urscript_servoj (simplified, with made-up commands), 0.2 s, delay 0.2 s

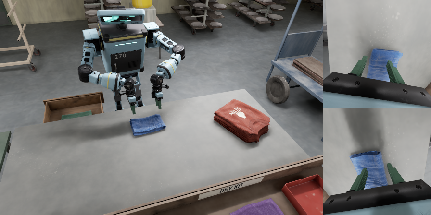R joints 97 23 -95 87 66 -75 -17, 559 -93 907, 28 -1 -96, -96 7 -28, 56. L joints 105 22 -107 84 75 -65 -27, 574 102 907, 28 -2 -96, 96 -8 28, 56. Torso joints 476. Base. Camera 1744 -382 2004, -69 30 -66, 38 93 3
right: servoj([1.6958, 0.3998, -1.6566, 1.5243, 1.1499, -1.3145, -0.2977])
right: rq_move(125)
left: servoj([1.8394, 0.3898, -1.8653, 1.4743, 1.3129, -1.1281, -0.4657])
left: rq_move(124)
set_torso([0.476])
set_base([0.000, 0.000, 0.0000])

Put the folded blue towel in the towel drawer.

right: servoj([1.6744, 0.3931, -1.6665, 1.4960, 1.1234, -1.2864, -0.3135])
right: rq_move(118)
left: servoj([1.8121, 0.3719, -1.8692, 1.4439, 1.2864, -1.1026, -0.4612])
left: rq_move(117)
